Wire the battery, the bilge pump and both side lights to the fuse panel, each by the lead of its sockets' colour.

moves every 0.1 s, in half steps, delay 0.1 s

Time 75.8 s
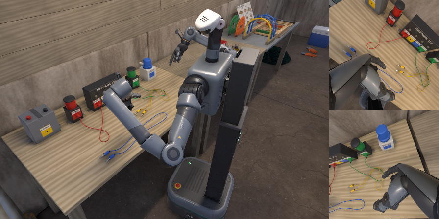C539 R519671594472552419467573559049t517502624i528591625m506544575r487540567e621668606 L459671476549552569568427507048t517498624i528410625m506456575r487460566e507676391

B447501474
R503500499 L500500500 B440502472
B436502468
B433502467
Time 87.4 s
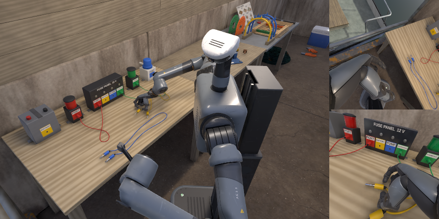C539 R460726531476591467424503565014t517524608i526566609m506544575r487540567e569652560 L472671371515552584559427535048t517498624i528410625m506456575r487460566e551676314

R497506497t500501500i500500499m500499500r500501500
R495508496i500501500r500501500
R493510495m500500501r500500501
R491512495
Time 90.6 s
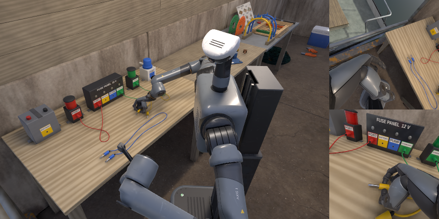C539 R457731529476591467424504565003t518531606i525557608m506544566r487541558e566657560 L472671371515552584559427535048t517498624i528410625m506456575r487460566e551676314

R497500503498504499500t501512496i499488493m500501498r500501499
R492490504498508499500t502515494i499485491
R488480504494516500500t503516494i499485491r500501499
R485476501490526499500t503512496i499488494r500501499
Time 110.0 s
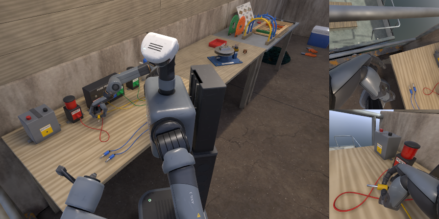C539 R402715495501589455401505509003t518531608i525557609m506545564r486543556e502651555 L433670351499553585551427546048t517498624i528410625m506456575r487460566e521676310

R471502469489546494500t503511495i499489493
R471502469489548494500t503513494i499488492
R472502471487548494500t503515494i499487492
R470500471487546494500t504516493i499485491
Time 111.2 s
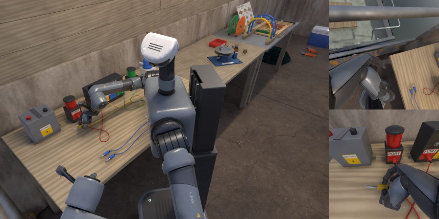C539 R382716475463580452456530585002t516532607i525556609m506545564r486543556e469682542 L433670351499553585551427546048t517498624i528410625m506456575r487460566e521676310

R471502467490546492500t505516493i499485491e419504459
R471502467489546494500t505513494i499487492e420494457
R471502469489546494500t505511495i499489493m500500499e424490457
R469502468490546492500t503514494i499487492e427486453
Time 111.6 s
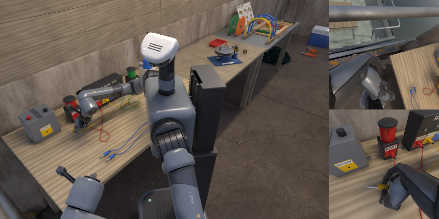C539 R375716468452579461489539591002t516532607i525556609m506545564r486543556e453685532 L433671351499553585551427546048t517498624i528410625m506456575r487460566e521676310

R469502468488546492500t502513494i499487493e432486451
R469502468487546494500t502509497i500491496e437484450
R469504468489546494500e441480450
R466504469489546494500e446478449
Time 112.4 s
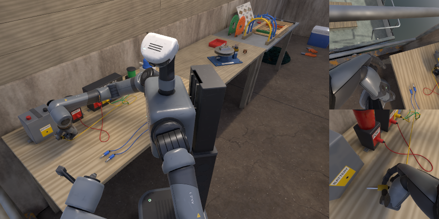C539 R361719456442580485552550569002t515532608i525556610m506545563r486543556e427677511 L433671351499553585551427546048t517498624i528410625m506456575r487460566e521676310

R472508490491534495500e474474470
R476510496492526497500t503510496i499490494m500500501e481478481
R485510501494520498500e489484490
R490506503496514499500e494490494
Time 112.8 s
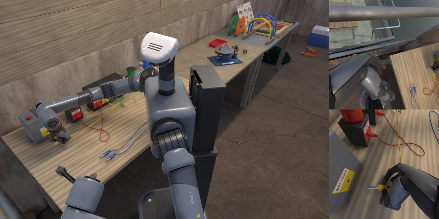C539 R355721453442581496569552551002t515532608i525556610m506545563r486543556e421671504 L433671351499552585551427546048t517498624i528410625m506456575r487460566e521676310

Rt503512495i499488493
Rt504514494i499487492
R500500500t504515493i499485491
Rt505517492i499484490
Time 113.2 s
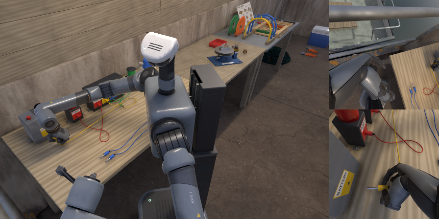C539 R353722454442582498572552546002t515532608i525556609m506545564r486543556e421670503 L433671351499553585551427546048t517498624i528410625m506456575r487460566e521676310

Rt505519491i499483489
hold
Ri499483488
hold
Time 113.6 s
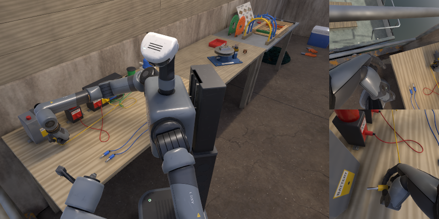C539 R353722454442582498572552546001t514533608i525556609m506545564r486543556e421670503 L433671351499552585551427546048t517498624i528410625m506456575r487460566e521676310

Rt506515493i499486491m500500499
Rt505510496i499490494r500500499
Rt504509496i499491495
Rt504509496
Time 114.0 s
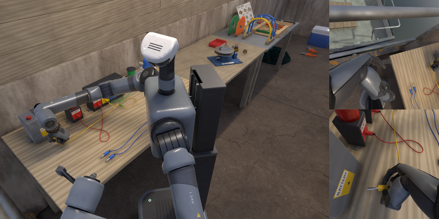C539 R353722454442582498572552546001t514532608i525556609m506545563r486543556e421670503 L433671351499552585551427546048t517498624i528410625m506456575r487460566e521676310

Rt504510495i499490494
Rt504512495i499488493m500500501r500500501
R498500499498502499500t505514494i499487492
R489498507497508497500t505516493i499485491
R480496516494516494500i499486491
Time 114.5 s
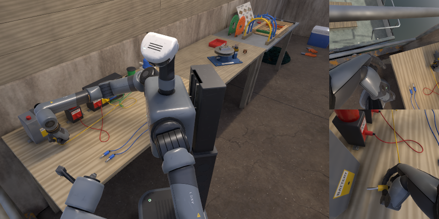C539 R353722454442582498572552545002t514532608i525556609m506545563r486543556e421670503 L433671351499552585551427546048t517498624i528410625m506456575r487460566e521676310

R476496521493520491500i499485491
R473498522493522491500t505514494i499487492
R474498521t505516493i499485491
R477498517498506499500t505515493
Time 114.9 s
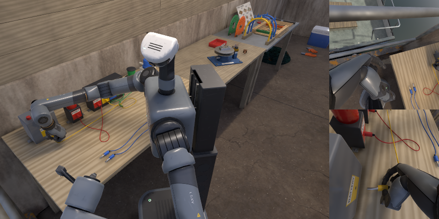C539 R348721458447585501581550533002t514532608i525556610m506545564r486543557e419668501 L433671351499553585551427546048t517498624i528410625m506456575r487460566e521676310

R482498515t504511495i499490494m500500499r500500499
R485498514t504510496
R487500512
R488500511
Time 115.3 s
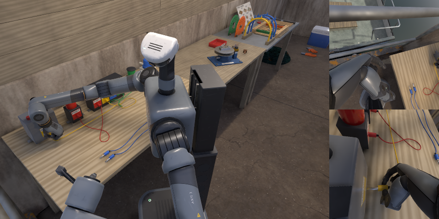C539 R344721462448585502582550530002t514532608i525556610m506545563r486543556e418666500 L433671351499552585551427546048t517498624i528410625m506456575r487460566e521676310

R492500506
hold
R500498500
hold
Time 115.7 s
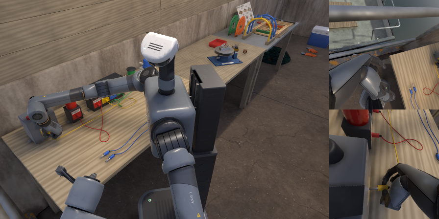C539 R342721463448585502582549530002t514532608i525556610m506545563r486543556e418666499 L433671351499552585551427546048t517498624i528410625m506456575r487460566e521676310

hold
hold
R497500503
R494500506t504512495i499488493m500500501r500500501
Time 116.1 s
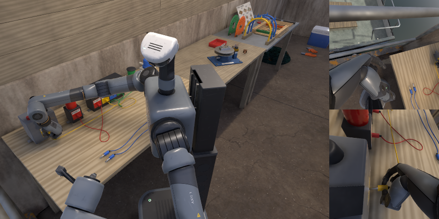C539 R342721463448585502582550530002t514532608i525556610m506545563r486543556e418666499 L433671351499552585551427546048t517498624i528410625m506456575r487460566e521676310

R490498509t504513494
R488498509t505513494
R487500512t505515493i499486491
R485500514t506517492i499484489
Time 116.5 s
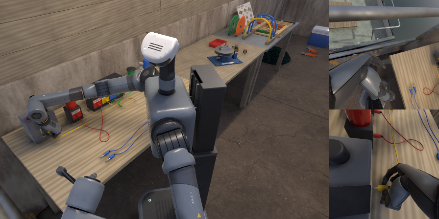C539 R341721464448585502582549530001t514532608i525556610m506545564r486543557e417665499 L433671351499552585551427546048t517498624i528410625m506456575r487460566e522676310

R482500515t506519490i498482487
R483500513501502498500t507521489i499480486
R482498515501504498500t507523488i498478484
R479498518498506499500t508523487i498477483
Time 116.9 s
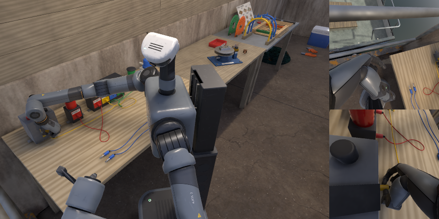C539 R339721465449586502582549529000t512534607i525556610m506545564r486543557e417664497 L434670351499552585551427546048t517498624i528410625m506456575r487460566e522676310

R476500521498506499500i498476482
R475500523
R474500525500502500500 L494500504
R478500520
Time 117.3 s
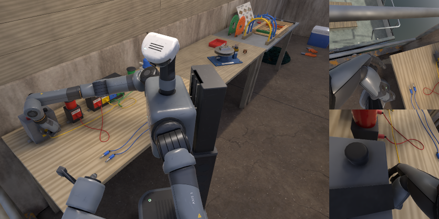C539 R337721468450586503584548526000t509537606i525557610m506545564r486543557e416662495 L434670351499552585551427546048t517498624i528410625m506456575r487460566e522676310

hold
L497500501
hold
hold
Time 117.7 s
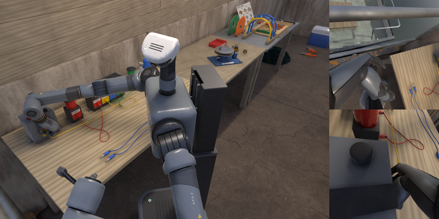C539 R336721468450587503584548526000t509537606i525557610m506545564r486543557e415662494 L434670350498552585551427546048t517498624i528410625m506456575r487460566e521676310

R494500504
R503500497
R504500495t510513493i499483487m500499502r500499502
R503500497t507500499i500499495m500500506r500498506
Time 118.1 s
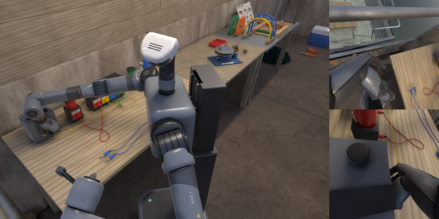C539 R337721468449586503584548526000t510536607i525556610m506545564r486543557e416662496 L433670351499552585551427546048t517498624i528410625m506456575r487460566e521676310

Rt507490501i501511498m500499510r500499507
R501500498t505488502i501513499m500500509 L503500499
Rt505487502i501512500r500499505
Rt505489502i500505501m500500502r500498505
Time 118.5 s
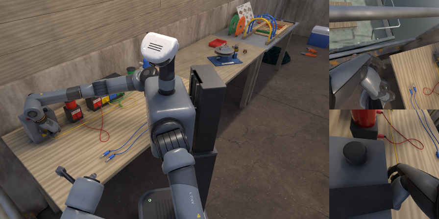C539 R337721467449586503584548526010t514529607i526567608m506544574r487542564e416662496 L433671351499552585551427546048t517498624i528410625m506456575r487460566e521676310

Rt506491500i500500501r500498505 L497500501
R496498505
R500490506t505492501i500499500r500500501 L497500501
R507478505t505492500
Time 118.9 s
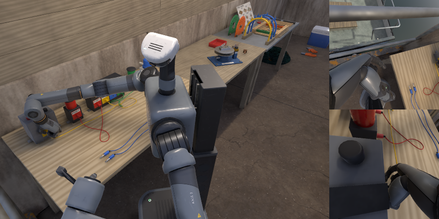C539 R338721466449586503583548527015t517525606i526569609m506544575r487539569e416663496 L433671351499552585551427546048t517498624i528410625m506456575r487460566e522676310

R520464503r500501499
R535454497t504490501i501505500r500501498
R552444484503502503500t502486502i501510501
R566440468506500508500t497488509i501515509e508482543
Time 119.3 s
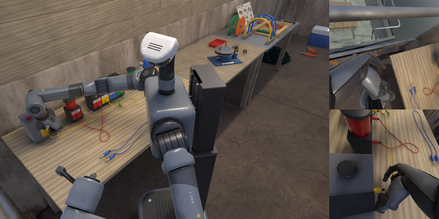C539 R343713466449586503583549526026t521515608i526572609m506544575r487540568e417662501 L433671351499552585551427546048t517498624i528410625m506456575r487460566e521676310

R577446455511500512500t496490513i501514515e503464539
R582454446514502515500t496495513e496452524
R578464447514502513500i500506506e493456508
R568470450512500513500e489454496
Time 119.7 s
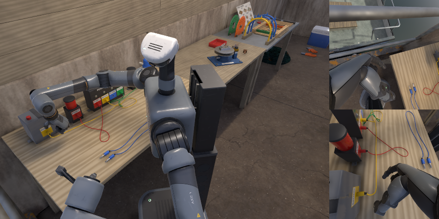C539 R359701457440579510578555530047t517503622i527588624m506544575r487540567e418656509 L433671351499552585551427546048t517498624i528410625m506456575r487460566e521676310

R556474460509500510500t499500501e489460490
R544476471508500507500e492466493
R525486483505500504500t500499500e493478489
R508496494
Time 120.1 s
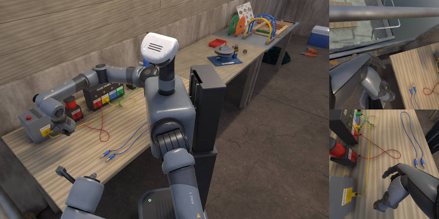C539 R370696449434573515573559535048t517503624i528591625m506544575r487540567e416648508 L433671351499552585551427546048t517498624i528410625m506456575r487460566e521676310

hold
hold
B500500499
B497500492
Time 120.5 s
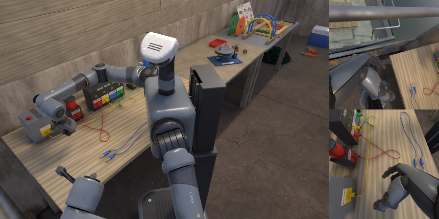C539 R370696449434573516573558535048t517502624i528591625m506544575r487540567e416647507 L433671351499552585551427546048t517498624i528410625m506456575r487460566e521676310

B491500479
R503498503 L501498503 B484501462
B479501447
R504498508 L502498505 B474502436
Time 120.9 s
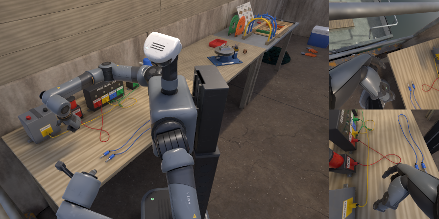C539 R377696460436574521576558530048t517502624i528591625m506544575r487540567e423647513 L432671357505552585554427542048t517498624i528410625m506456575r487460566e519676310

L501500504 B471502430
B469502427
R503498499 B469502427
R503498499500502500500 B471502430
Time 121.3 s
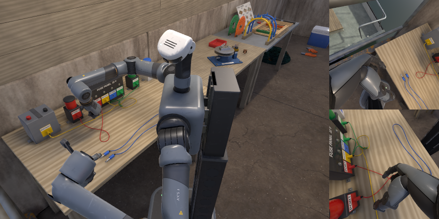C539 R398696489441574533580558513048t517502624i528591625m506544575r487540567e454647530 L431671377522552582562427530048t517498624i528410625m506456575r487460566e506676312

B474502436
R498500499500500500500 L498500499 B477502447
B482501460
R497500497 B488501475
